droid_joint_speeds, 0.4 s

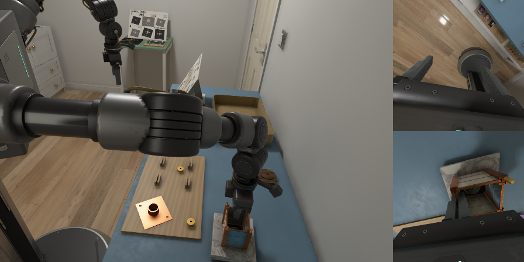R joints 94 30 -126 60 -61 19 -26, 631 -388 80, 0 0 -100, -50 -86 0, 3. L joints -38 140 22 129 -46 13 161, 413 364 232, 0 0 -100, 0 -100 0, 110. Torso joints 765. Base. Camera 307 -737 667, 36 74 -56, 92 -40 7

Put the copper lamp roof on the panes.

[0.00, 0.00, 0.00, 0.00, 0.00, 0.00, 0.00, 0.85, 0.00, 0.00, 0.00, 0.00, 0.00, 0.00, 0.00, 0.00, 0.000, 0.000, 0.000, 0.000]
